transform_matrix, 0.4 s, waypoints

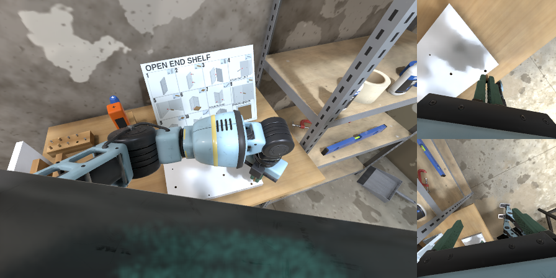R 359 -426 321, 0 -1 -100, -96 -27 1, 110. L 376 -98 76, 1 0 -100, -49 -87 -1, 6. Base. Head 9 53. Camera 95 11 627, 59 9 -80, 15 -99 0
right matrix: 0.269 -0.963 -0.003 0.359 -0.963 -0.269 -0.010 -0.426 0.009 0.005 -1.000 0.321; gripper: 0.110
left matrix: 0.871 -0.491 0.007 0.376 -0.491 -0.871 0.005 -0.098 0.004 -0.008 -1.000 0.076; gripper: 0.006
base: 0.000 0.000 0.000
head: 0.149 0.929

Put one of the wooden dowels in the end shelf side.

right matrix: 0.269 -0.963 -0.003 0.359 -0.963 -0.269 -0.009 -0.426 0.008 0.005 -1.000 0.320
left matrix: 0.872 -0.490 0.006 0.377 -0.490 -0.872 0.006 -0.096 0.002 -0.008 -1.000 0.065; gripper: 0.000
